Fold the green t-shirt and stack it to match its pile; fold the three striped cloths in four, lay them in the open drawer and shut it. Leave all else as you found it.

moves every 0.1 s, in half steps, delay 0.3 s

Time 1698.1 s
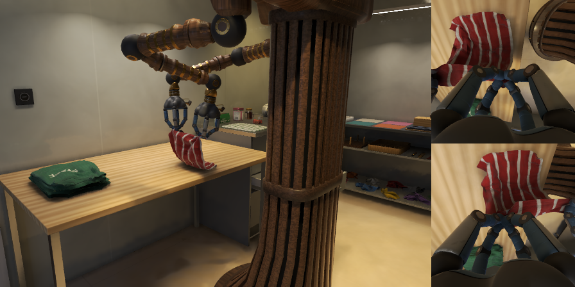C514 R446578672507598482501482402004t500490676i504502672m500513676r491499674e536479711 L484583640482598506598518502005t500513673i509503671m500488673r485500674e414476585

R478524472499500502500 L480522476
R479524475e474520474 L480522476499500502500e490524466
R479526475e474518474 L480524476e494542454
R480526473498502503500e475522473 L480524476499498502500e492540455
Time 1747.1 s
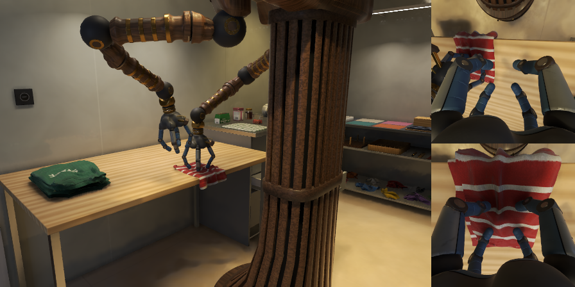C514 R476628654500600500400500499079t500450679i549500679m500549679r451500679e548505710 L454591612517597517503517401066t500543679i543500679m500457679r457500679e401469521

L503498502
R504498501
L504500501
hold
hold
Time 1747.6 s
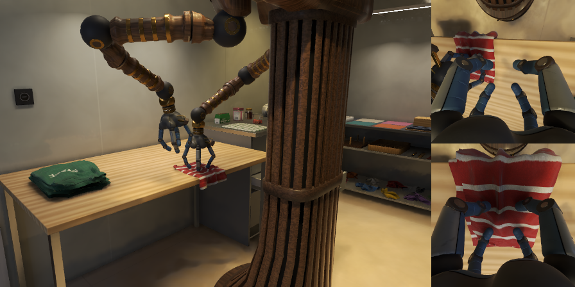C514 R477628654500600500400500499079t500450679i549500679m500549679r451500679e548505710 L454591612517597517503517401066t500543679i543500679m500457679r457500679e401469521

hold
R503504500
R503508500
hold
R502500501
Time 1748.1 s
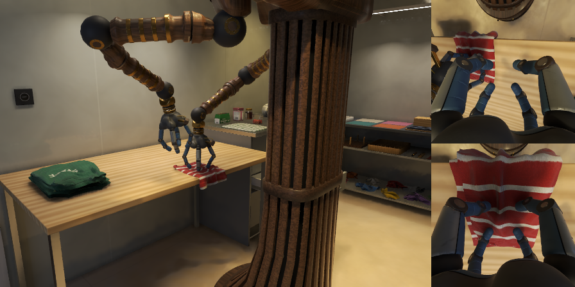C514 R477628654500600500400500499079t500450679i549500679m500549679r451500679e548505710 L454591612517597517503517401066t500543679i543500679m500457679r457500679e401469521

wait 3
R503504500r499500500
R503506500
R503506500
Rm499501500
Ri501501500
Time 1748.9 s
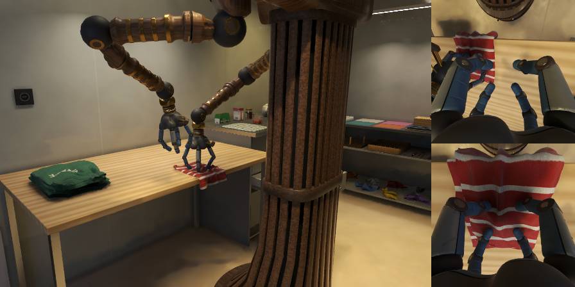C514 R477629654500600500400500499079t500450679i549500679m500549679r451500679e548506710 L454591612517597517503517401066t500543679i543500679m500457679r457500679e401469521

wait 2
R508506496m500502500
R511506491
R515506489
R516506487i502500501
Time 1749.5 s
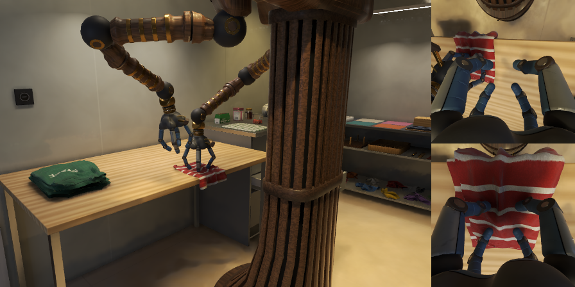C514 R477629654500600500400500499079t500450679i549500679m500549679r450500679e548506709 L454591612517597517503517401066t500543679i543500679m500457679r457500679e401469521

R516506487t500499501
R516506487t500498501i502499501m500499501
R516506487r500498501
R516506484i503498501
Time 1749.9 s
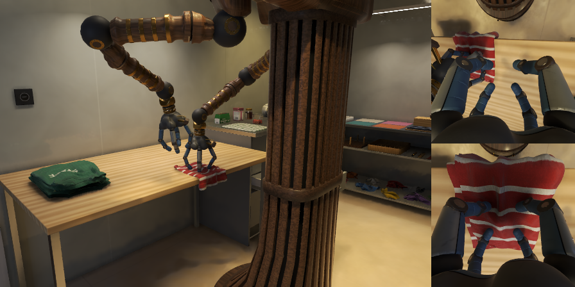C514 R479629652500600500400500499080t500451678i549501678m500551679r450501679e549507710 L454591612517597517503517401066t500543679i543500679m500457679r457500679e401469521

R518506486
R516506487m501499500e497502498
Rt500498500m502499500
Rr501498500
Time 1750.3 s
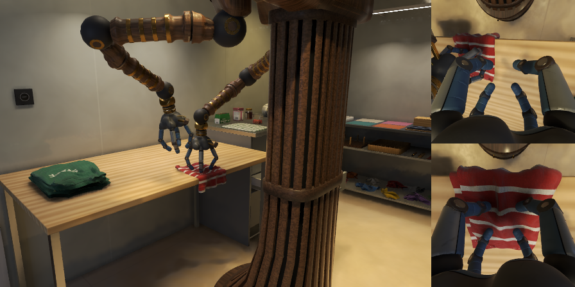C514 R481629650500600500400500499080t500451679i549501679m499551679r449501679e550508710 L454591612517597517503517401066t500543679i543500679m500457679r457500679e401469521

hold
hold
hold
R508484499r501499500 L510500507
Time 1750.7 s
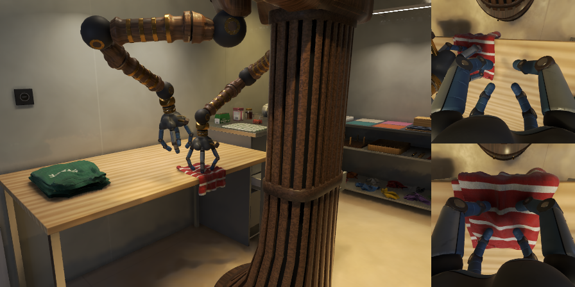C514 R482629649500600500400500499080t500450679i550500679m500550679r450500679e549507710 L454591612517597517503517401066t500543679i543500679m500457679r457500679e401469521

R512460501 L517502514t500501500i501500500m500499500r499500500
R508446506t500501500i499500500r500501500 L520504517e497508525
R508446506m499499500r501501500 L520504517
R517454510499500502500t500504499i494501498m499494498r506501498 L520504517
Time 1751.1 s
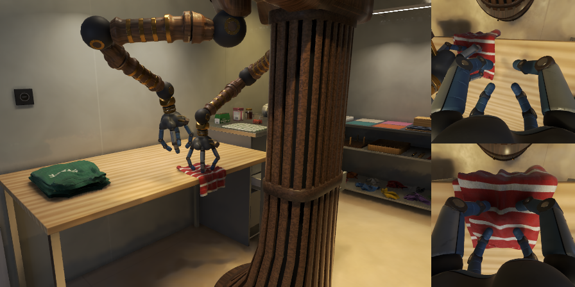C514 R483628648500600500400500499081t500449679i551500679m501550679r450499679e550507710 L455591613517597517503517401066t500543679i543500679m500457679r457500679e401470522

R529462518495500504500t500502500i497501500m499499500r501500500e538470527 L520504517499500502500
R534464522494500505500t500503499i495500499m500495499r504500499 L520502517498500503500
R534464522494500505500t500501501i500500501m500501501r499500501 L520502517
R532466520495500504500t500502499i497500499m500496499r504500499 L520502517499500502500
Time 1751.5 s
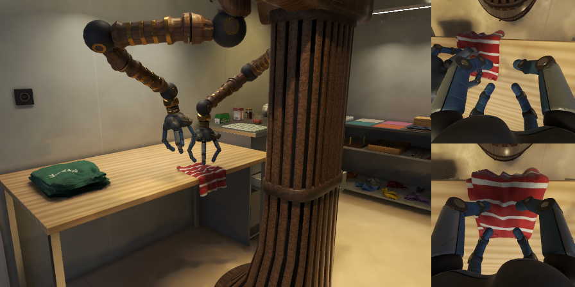C514 R484618650499600500400499499080t500450679i550499679m500549679r451500679e554500715 L458592616517597517503516401067t500544679i544500679m500456679r456500679e401472527

R532466520495500504500t500501500i500500501m500501500r500500501 L520502517498500503500t500501500i501500500m500499500r499500500
R533464519494500505500 L519502518498500503500
R532464520494500505500t500501501i500500501m500501501 L517502517498500503500
R532464520495500504500t500502500i495500499m500496500r505500499e549468517 L518502516
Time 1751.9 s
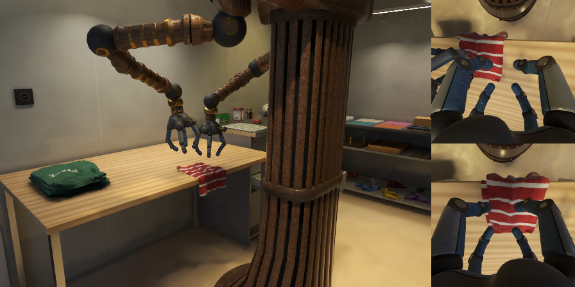C514 R492609655495600495400495499073t500453679i547500679m500546679r454500679e565494721 L462593620515598515503515401067t500544679i544500679m500456679r456500679e401475533

R532466520495500504500t500501500i498500499m500499500r501500499e550466516 L521504515499500502500e503506537
R532466520494500505500r501500500 L521504515498500503500
R529468518494500505500i501500500 L517502514
R520480509 L511500508
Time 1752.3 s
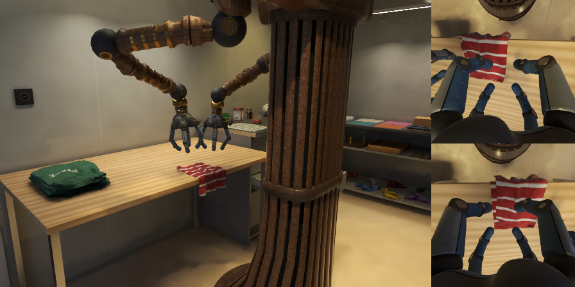C514 R498602659491599491400491499072t500454679i546500679m500546679r454500679e578488726 L465594624513598514502513401069t500544679i544500679m500456679r456500679e401477540

hold
R500498497
hold
hold
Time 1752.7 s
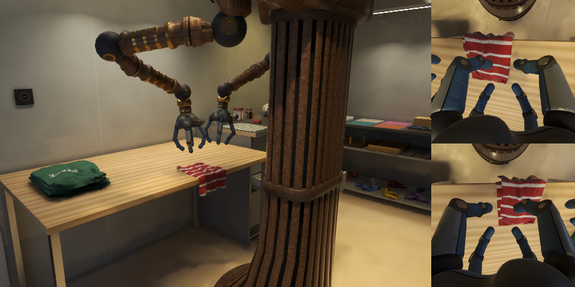C514 R504594663488598487401487499070t500455678i544500679m500545679r456500679e590483728 L469594628512599512502512401069t500544679i544500679m500456679r456500679e402479546

hold
L503498500 B498500500
B491500500
B481500501
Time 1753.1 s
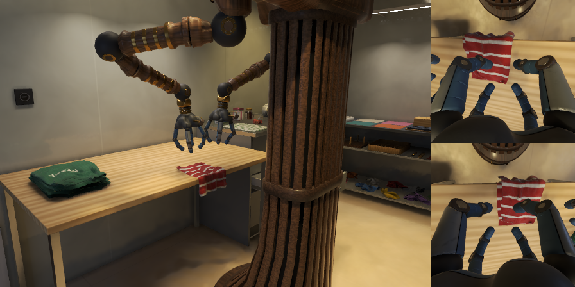C514 R504594663488598487401488499070t500455678i544500679m500545679r456500679e589482728 L469594628512598512502512401069t500544679i544500679m500456679r456500679e402479546

B471499501
B462499501
B454499501
B447499501
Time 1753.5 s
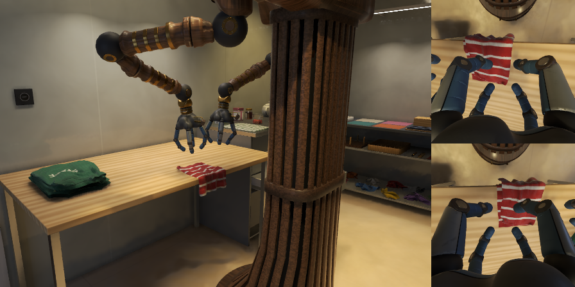C514 R505595662488598487401488499070t500455678i544500679m500545679r456500679e592482725 L470595626512598512502512401069t500544679i544500679m500456679r456500679e405478543

B442499501
B438499501
B435498501
B434498501
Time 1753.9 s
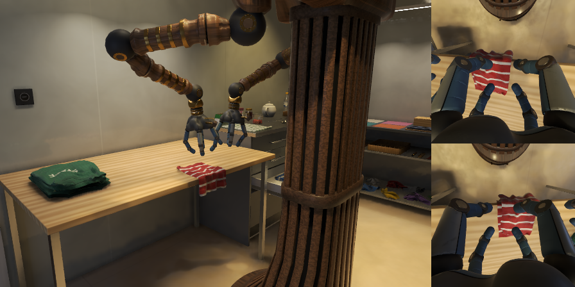C514 R521594646488598487401488499070t500455678i544500679m500545679r456500679e606482712 L486594611512598513503512401069t500544679i544500679m500456679r456500679e419478529

B434498501
B436499501
B439499502
B444499502
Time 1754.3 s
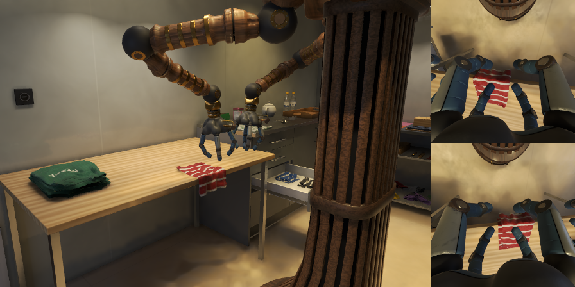C514 R539594629488598487401488499070t500455678i544500679m500545679r456500679e626482692 L504594593512598513503512401069t500544679i544500679m500456679r456500679e441479509

B450499501
B457499500
B465499500
B474499501
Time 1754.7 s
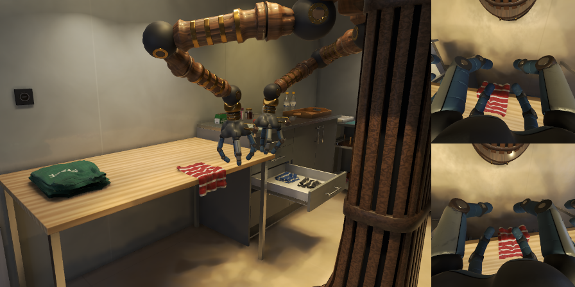C514 R559594609488598487401488498070t500455678i544500679m500545679r456500679e646483673 L525594573512598513503512401069t500544679i544500679m500456679r456500679e461479489

B484500501
B493500500
hold
hold
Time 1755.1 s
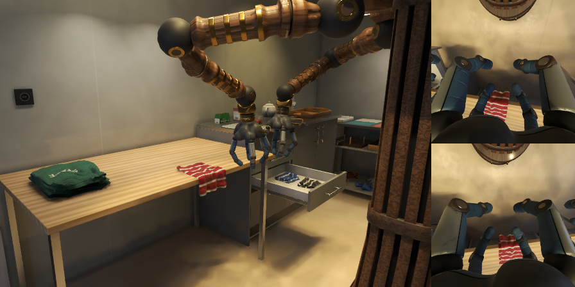C514 R573594596488598487401488498070t500455678i544500679m500545679r456500679e657483662 L539594560512598513504513401069t500544679i544500679m500456679r456500679e473479478

hold
hold
hold
hold
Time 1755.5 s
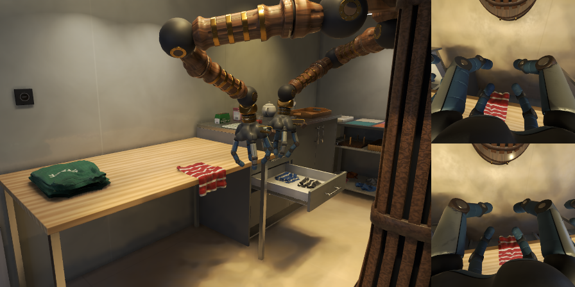C514 R574595595488598487401488498070t500455678i544500679m500545679r456500679e658483661 L539595559512598513504512401069t500544679i544500679m500456679r456500679e474479477

hold
hold
hold
R501502498 L501502498
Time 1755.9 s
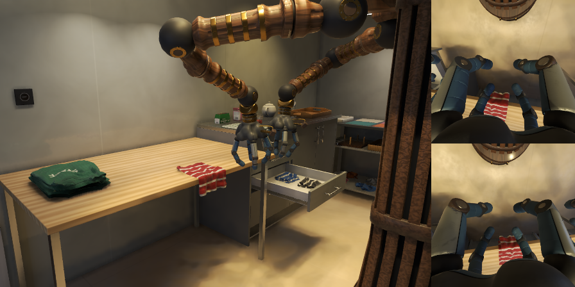C514 R574594595488598487401488498070t500455678i544500679m500545679r456500679e659482661 L540594559512598513504512401069t500544679i544500679m500456679r456500679e474479477

R502508497e498510499 L502508497e500510503
R502514497e497516500 L502514497e500516503
R501520498e497524500 L501520498e500524503
R500526500e497530500 L500526500e500530503
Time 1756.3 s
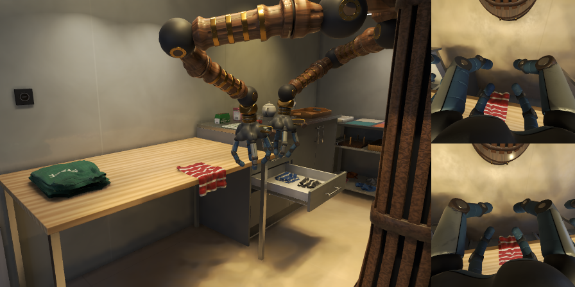C514 R574594595488598487401488498070t500455678i544500679m500545679r456500679e659483661 L540594559512598513504512401069t500544679i544500679m500456679r456500679e474479477

R503534500e498536499 L501534498e500536503
R501540498e498540499 L501540498e500542503
R501544498e497546498 L501544498e500546503
R501550498e497550498 L501550498e500550503
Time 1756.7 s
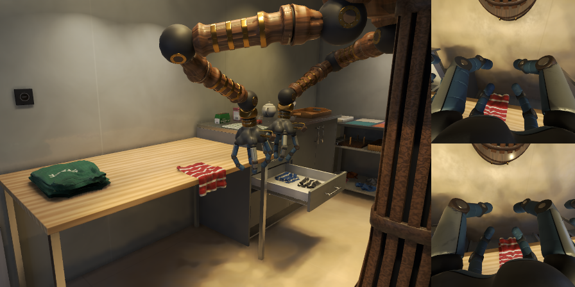C514 R574600595488598487401488498070t500455678i544500679m500545679r456500679e659488661 L540600559512598513504512401069t500544679i544500679m500456679r456500679e474484477

R501548498e498546499 L501548498e500548503
R501540498e498540499 L501540498e500542503
R501536498e498538499 L504536498e500538503
R501530498e497534500 L504530498e500534503
